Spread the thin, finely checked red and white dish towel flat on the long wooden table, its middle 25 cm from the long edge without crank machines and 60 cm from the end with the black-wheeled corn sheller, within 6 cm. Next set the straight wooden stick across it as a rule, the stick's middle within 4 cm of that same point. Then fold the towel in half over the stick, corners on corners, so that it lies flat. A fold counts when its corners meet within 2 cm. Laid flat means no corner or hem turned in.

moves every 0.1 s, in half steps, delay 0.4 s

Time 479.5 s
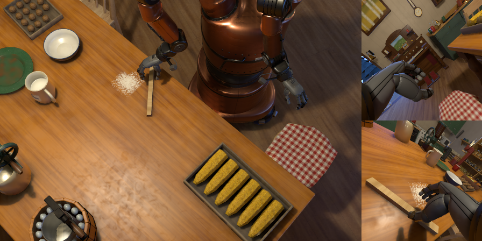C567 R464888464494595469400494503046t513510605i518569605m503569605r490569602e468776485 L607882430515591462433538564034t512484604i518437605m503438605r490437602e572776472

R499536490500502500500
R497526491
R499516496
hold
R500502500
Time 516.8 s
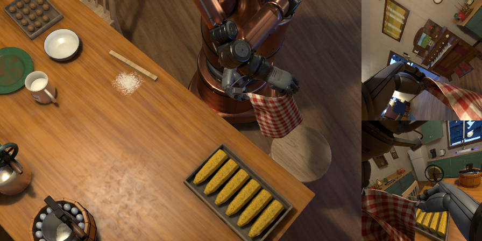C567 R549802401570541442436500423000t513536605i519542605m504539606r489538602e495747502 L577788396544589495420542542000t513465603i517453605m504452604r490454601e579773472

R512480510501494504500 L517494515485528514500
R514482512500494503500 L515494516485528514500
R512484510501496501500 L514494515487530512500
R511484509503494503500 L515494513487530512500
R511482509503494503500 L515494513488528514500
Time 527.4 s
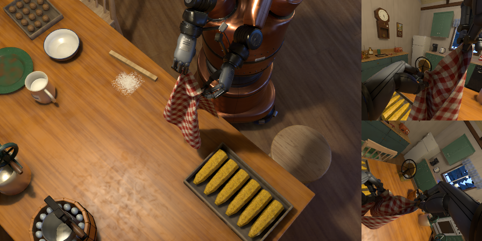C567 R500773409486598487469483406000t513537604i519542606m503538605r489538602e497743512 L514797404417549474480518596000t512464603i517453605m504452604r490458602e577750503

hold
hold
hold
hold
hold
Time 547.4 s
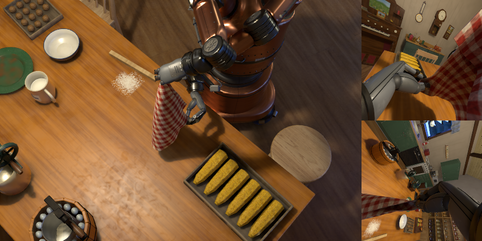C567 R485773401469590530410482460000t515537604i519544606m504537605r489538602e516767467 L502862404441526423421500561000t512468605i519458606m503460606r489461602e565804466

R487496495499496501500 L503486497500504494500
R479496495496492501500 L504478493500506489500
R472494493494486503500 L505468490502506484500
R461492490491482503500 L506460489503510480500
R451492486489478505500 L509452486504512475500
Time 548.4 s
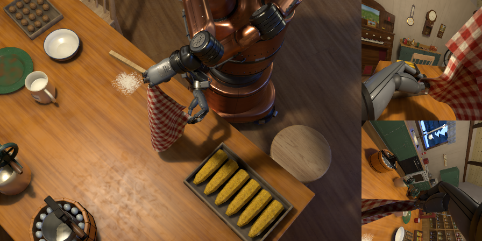C567 R473772397461590518419475447000t514537604i518543606m504537605r489538602e505760476 L504852401441540430428513568000t512468605i519458606m503460606r489461602e571790466

R446514471480470502500 L506450478498510466500
R450520470480470502500 L503456480495508466500
R450524467479470501500 L505458479495506466500
R452526466477470499500 L505460479495506466500
R454528466477470499500 L503460480494506467500
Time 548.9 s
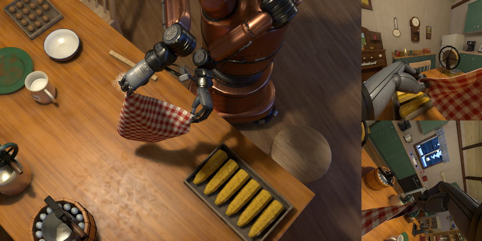C567 R457772389455589493436463432000t514537604i518542606m504537605r489538602e494756487 L507837396448558438444532576000t512467605i519458606m503460606r489461602e577779469

R456532468479470501500 L505466482494506467500
R457536469479470501500 L505470482494504467500
R463544469477470499500 L505474482492502471500
R468546472480472499500 L503480486492500474500
R477544478484476498500 L502488490494500479500
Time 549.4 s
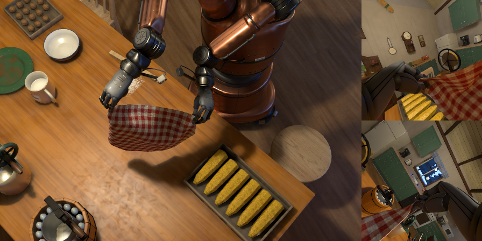C567 R444779379461585464457448426000t513537604i518542605m503537605r489538602e485758491 L509827390465569437462551577000t512467605i519458606m503460606r489461602e576775472

R486540483489480497500e458538496 L503494492493498484500
R489538486490482495500e440552504 L504496493493498487500
R485544484487482495500e429570506 L502498493493496484500
R484558480486478497500e423592503 L500502492492496483500
R479566478485474495500e431606496 L500502492489494483500
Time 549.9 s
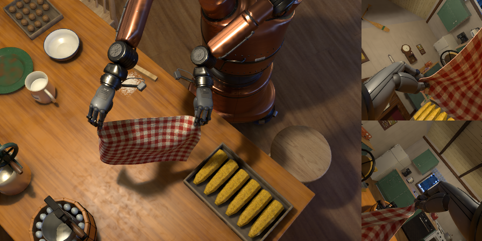C567 R436791371473577442475437427000t512537604i518542605m503538605r489538602e476766489 L510822386481572433477563574000t512467605i519458606m503460606r489461602e573775474

R479568478483472494500e451606486 L503504492488494481500
R486566480485474495500 L503504492489494480500
R489560480486476497500 L503504492492494483500
R491552481489480497500 L504502493493496487500
R493544484492484497500 L503500494493498490500
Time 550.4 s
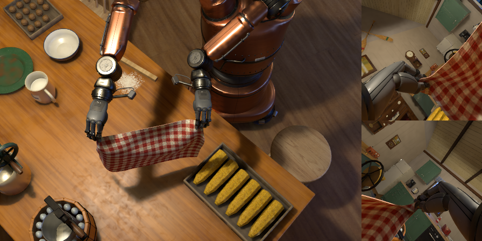C567 R433806366490571430487429430000t512537604i518542605m503538606r489538602e459789488 L511822383495568427484571568000t512467605i519458605m503460606r489461602e568779474

R496530490493488498500 L503500497495498491500
R497520494496492498500 L501500499496498493500
R499510499496496498500 L500500500497498497500
R500502500
R500500500500500500500
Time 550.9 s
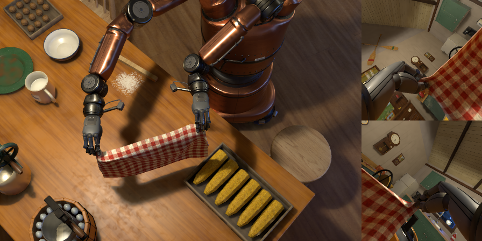C567 R430821360506563423497423437000t512537604i518541605m503539606r489538602e460807479 L512822381507563422492578562000t512467605i519458605m503460606r489461602e564783474

L501498501
hold
hold
hold
hold
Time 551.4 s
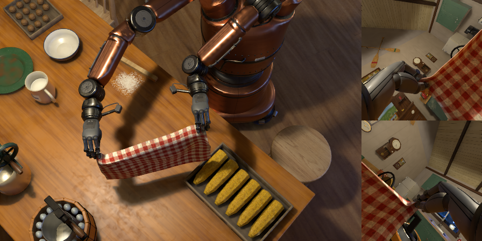C567 R430823360509562422498422438000t512537604i518541605m503539606r489538602e461810477 L512823381509561422493579561000t512467605i519458605m503460606r489461602e564784474

R501496501 L501498501
hold
hold
hold
hold
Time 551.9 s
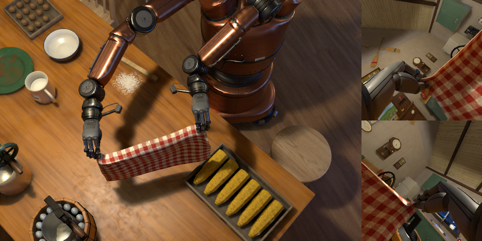C567 R430823360509562422498422438000t512537604i518541605m503539606r489538602e461809477 L512822381509561422493579561000t512467605i519458605m503460606r489461602e564784474

hold
hold
hold
hold
hold
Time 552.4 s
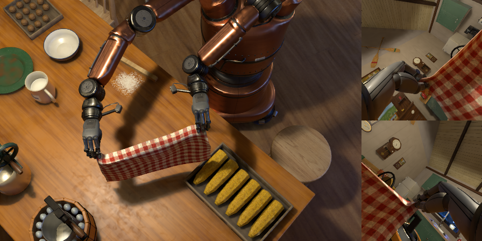C567 R430823360509562422498422438000t512537604i518541605m503539606r489538602e461809477 L512822381509561422493579561000t512467605i519458605m503460606r489461602e564783474

R501500499 L501500504
R503502497 L500504508
R509504495 L501508513
R512506492 L504512519501500499500
R513510490501500499500 L505518523503500500500
R512514492503498500500 L502524526
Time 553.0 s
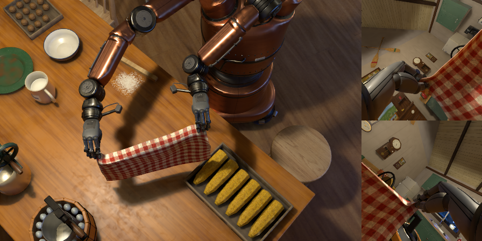C567 R430823359509562422498422438000t512537604i518541605m503539606r489538602e462810477 L512823382509561422493579561000t512467605i519458605m503460606r489461602e564783474

R509522495503498500500 L501530524503500500500
R504530502504498499500 L499538525506500500500
R500540511506496497500 L496548525507500502500
R494548520506496497500 L494554525506500500500
R489554529506496497500 L492558529506500500500
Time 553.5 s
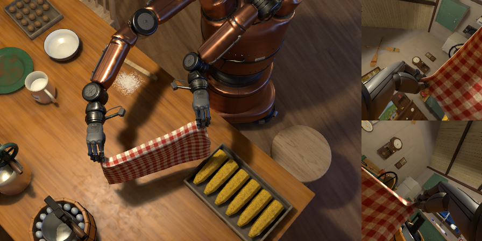C567 R433827357510563423499423437000t512537604i518541605m503539606r489538602e463812475 L513829388509563423493578562000t512467605i519458606m503460606r489461602e564782475

R487558539507496499500 L489558535508502500500
R483560549507496499500 L487558542508502500500
R481562556507496499500 L487560548508502500500
R480564560507496499500 L484562550507500502500
R478564562507496499500 L484562550507500502500
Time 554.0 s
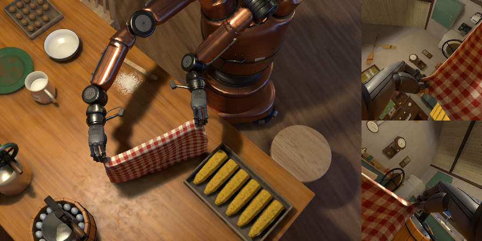C567 R431841363513567427500427432000t512537604i518541605m503539606r489538602e459816479 L510844395508568427493574567000t512467605i519458606m503460606r489461602e560786476

R480564563507496499500 L484560550508502500500
R480564563507496499500 L486560552508502500500
R480564563507496499500 L484562553508502500500
R478564562510498499500 L483560552507502502500
R478564562510498499500 L484560550507502502500
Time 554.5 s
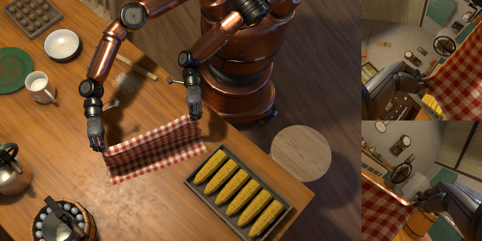C567 R426859379516572432501431427000t512537604i518541605m503539606r489538602e451820491 L506861409507573432493568573000t512467605i519458606m503460606r489461602e555792478

R480566563507496499500 L486562552508500500500
R480564560507496499500 L484560550508500500500
R478562559507496499500 L484558550508500500500
R480556557509496497500 L484554550507500502500
R481552553509496497500 L486550549507500502500
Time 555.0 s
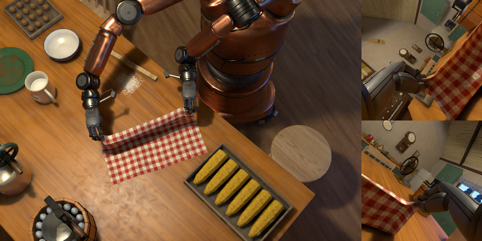C567 R420877397519576438503437422000t512537604i518541605m503539606r489538602e448826500 L502878423506578437493563577000t512467605i519458606m503460606r489461602e549801481

R483544549509496497500 L486542549508498500500
R484536548509494497500 L486534546507498502500
R484526545 L487526545506498500500
R485520542504498499500 L487520542506498500500
R486512538504498499500 L488512536
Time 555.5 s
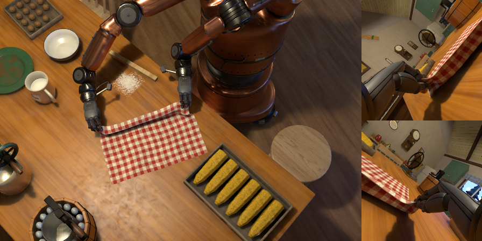C567 R414892412523580445505443418000t512537604i518541605m503539606r489538602e448834503 L497892437505582443492557582000t512467605i519458606m503460606r489461602e543811486

R489508532503498500500 L491508531503498500500
R494506522503498500500 L494504522
R495504515 L497502514
R497500506501500501500
R499500501
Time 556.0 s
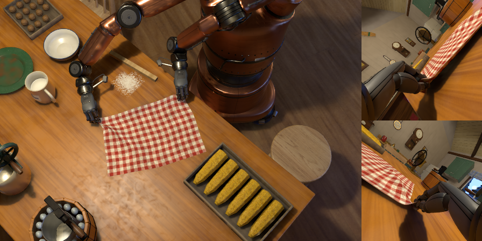C567 R410897423525582449506446416000t512537604i518541605m503540606r489538602e447838506 L494898447506584447491554584000t512467605i519458606m503460606r489461602e540815490

L500500500
hold
hold
hold
R500498500
Re496496504 L500498500e504502493
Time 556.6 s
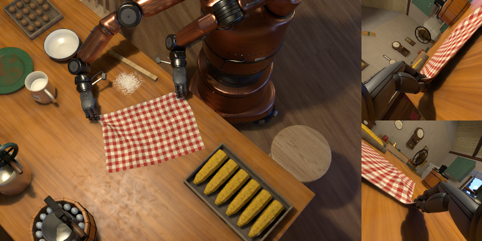C567 R410898425525583450507447415000t512537604i518541605m503540606r489538602e447838507 L493898449506585447491553584000t512467605i519458606m503460606r489461602e539816491

R500498500e491496508 Le506502492
Re491496511 L501498501e506502495
Re490498512 Le504500496
Re490500512 Le507504496
Re491502511 Le507506496
Re493502510 Le507504496
Re494504508 Le506504500
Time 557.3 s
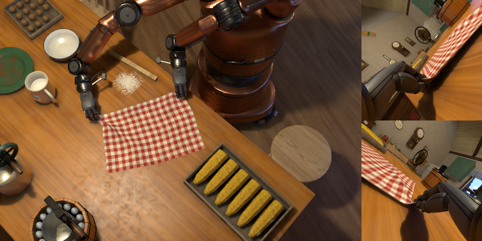C567 R410898424525583450507447415000t512537604i518541605m503540606r489538602e445837509 L493898449506585447491553584000t512467605i519458606m503460606r489461602e540816490

R500500500e497504506 L500500500e504506499
Re497504503 Le504506499
R500500500
hold
hold
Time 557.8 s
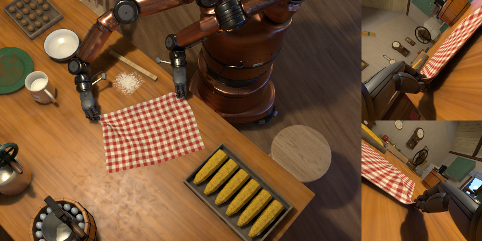C567 R410898425525583450507447415000t512537604i518541605m503540606r489538602e444838512 L494898449506585447491553584000t512467605i519458606m503460606r489461602e542818489

hold
hold
hold
R502494496 L502494496
R505486490499500499500 L505488490
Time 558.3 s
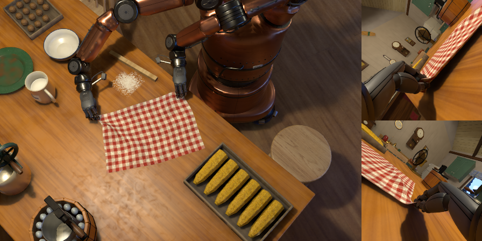C567 R410898425525583450507447415000t512537604i518541605m503540606r489538602e444838512 L493898449506585447491553584000t512467605i519458606m503460606r489461602e542818489

R508476482497500500500 L506478483497500500500
R511468473496500501500 L508470476
R514458465494502500500 L511460468497500500500
R515448458494502500500 L513452461494500500500
R517440451494500500500 L516444455493500498500
R519434447493500498500 L516438450493500498500
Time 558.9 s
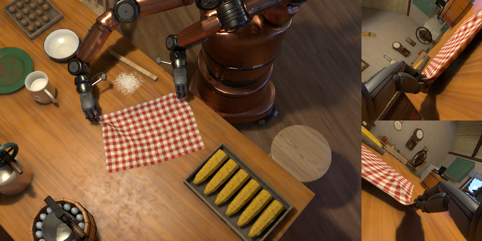C567 R411893421525582449507446416000t512537604i518541605m503540606r489538602e444835511 L495894446506584446491554583000t512467605i519458606m503460606r489461602e544815488

R520434443492502500500 L517436448492500500500
R522432441492504500500 L517436448492500500500
R520432443492504500500 L516436447492500500500
R520430443490504501500 L517436445492498500500
R522430441491506503500 L519434444492498500500
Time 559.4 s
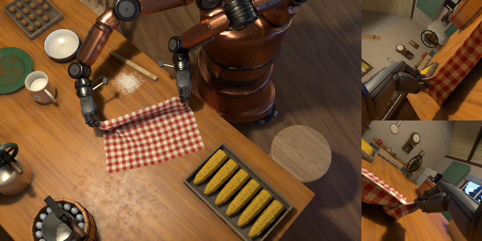C567 R416877407525579443506440420000t512537604i518541605m503540606r489538602e445828506 L498878433507580441491559580000t512467605i519458606m503460606r489461602e550805484

R525430438490506504500 L519434444490500498500
R523430437489506502500 L520432445490502498500
R522430438489506502500 L520434445490500498500
R523430437490508504500 L519436444489500500500
R522434438491508503500 L519438447489500500500
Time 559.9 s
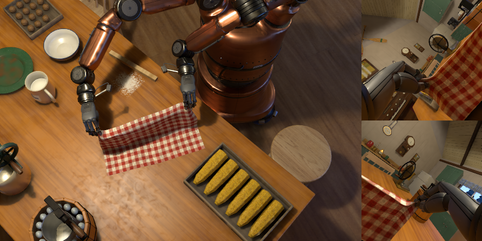C567 R422858391521574436503434425000t512537604i518541605m503539606r489538602e448821500 L503860418508575435491566575000t512467605i519458606m503460606r489461602e558797481

R520438440491508503500 L519440450490500498500
R520444443491508503500 L516446455492500500500
R520450445493510504500 L514452459492500500500
R520456448493510504500 L512456464493500498500
R520460451493510504500 L512462469494500500500
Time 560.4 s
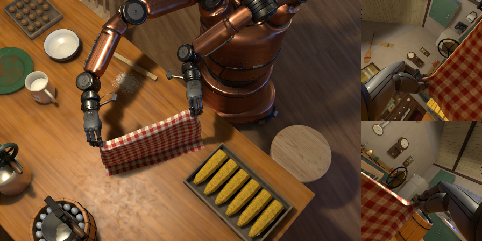C567 R428840374515568428500427431000t512537604i518541605m503539606r489538602e454817490 L508843403509569428492573568000t512467605i519458606m503460606r489461602e564791479

R517466454493510504500 L511466473494502500500
R515470458496510504500 L509470475494500500500
R514474462496508504500 L509474478496500498500
R511478468497508503500 L506480483497500500500
R508484476497506503500 L506482486497500500500
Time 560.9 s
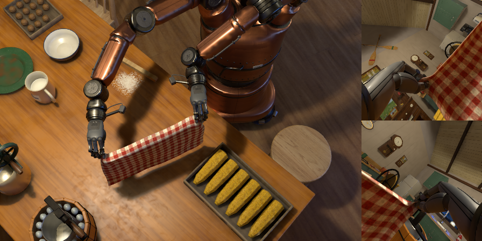C567 R433828360507563423496423436000t512537604i518541605m503539606r489538602e461816479 L512832393509564424492577564000t512467605i519458606m503460606r489461602e568789478

R506486483497504503500 L505488490497500500500
R503492489499504501500 L503492494
L501496499
R500498500
hold
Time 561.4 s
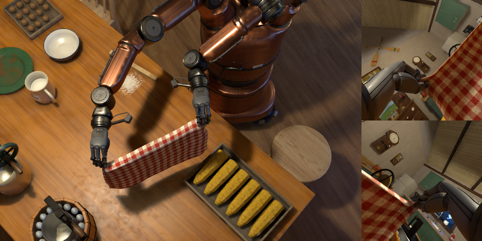C567 R435823352500561421495421439000t512536604i518541605m503539606r489538602e468817471 L513827388509562422492579561000t512467605i519457606m503460606r489461602e569789478

hold
hold
hold
hold
hold
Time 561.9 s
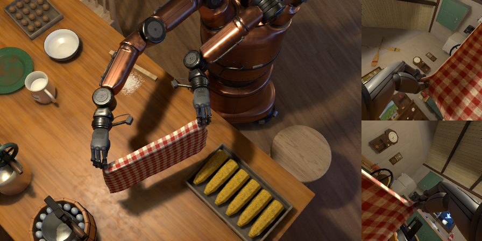C567 R436822351500561421494421439000t512536604i518541605m503539606r489538602e469817471 L513826388509562422492579561000t512467605i519457606m503460606r489461602e569789477

hold
hold
hold
hold
hold
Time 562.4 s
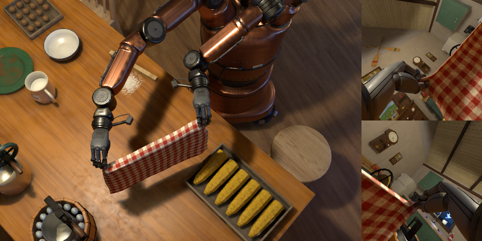C567 R436822351500561421494421439000t512536604i518541605m503539606r489538602e469817471 L513826388509562422492579561000t512467605i519457606m503460606r489461602e569789477

hold
hold
hold
hold
hold
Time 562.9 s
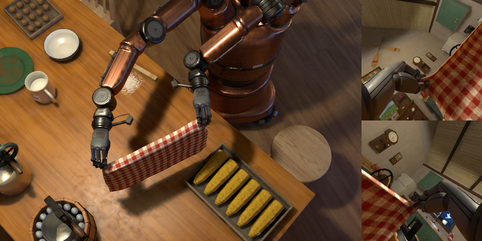C567 R436822351500561421494421439000t512536604i518541605m503539606r489538602e469817471 L513826388509562422492579561000t512467605i519457606m503460606r489461602e569789477

hold
hold
R498504504 L503504500
R497512508 L501512499
R492524515503498500500 L500524500501500499500
R492534524504496499500 L499532501503502500500
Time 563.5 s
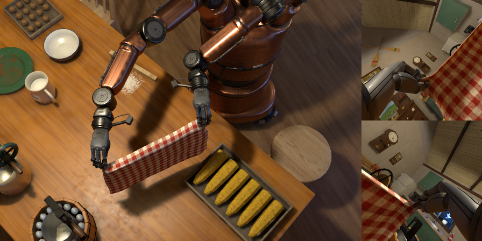C567 R436822351500561421494421439000t512536604i518541605m503539606r489538602e469817471 L513826388509562422492579561000t512467605i519457606m503460606r489461602e569789477

R489544535506494497500 L498542507506502500500
R484552545507492496500 L497552514507500502500
R481558550507490496500 L492558527508500500500
R480562557509488495500 L488562536510500502500
R480568560509488495500 L484564548510498502500
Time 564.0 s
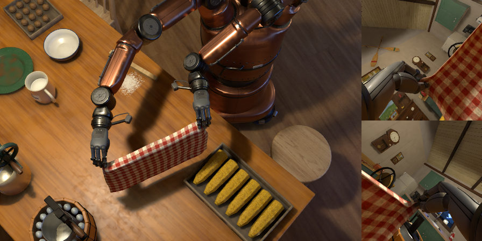C567 R434829355502563422495423437000t512536604i518541605m503539606r489538602e462818477 L513832388509563423493578563000t512467605i519458606m503460606r489461602e568792476

R478570562509488495500 L481566556508498500500
R478572562509488495500 L481568559508498500500
R478572562509488495500 L481566559510498502500
R478574562510488496500 L480568560510498502500
R478572562510490496500 L480568560508498500500
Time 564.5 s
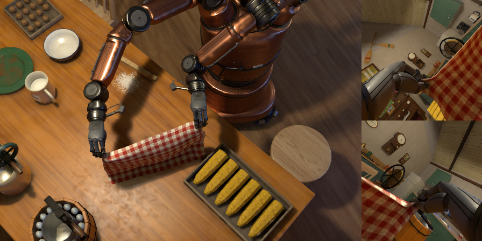C567 R429846370512569428498428431000t512537604i518541605m503539606r489538602e454822489 L510849397509569428491572569000t512467605i519458606m503460606r489461602e563796477

R480572560507490496500 L480568560508500500500e474532505
R480572560507488496500 L483568560510498502500
R478572562510488496500 L484568559510498502500
R478570562510490496500 L481566559507498502500
R480566557510490496500 L480564557508498500500
